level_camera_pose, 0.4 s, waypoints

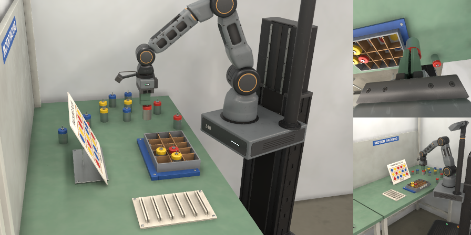R -105 604 1551, 0 100 0, -25 -1 97, 2. Base. Camera 770, 1 40 92, 100 -3 0
R474651638500600500475499597002 B500500500

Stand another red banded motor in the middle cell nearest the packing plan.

R485653602500600500475500597000
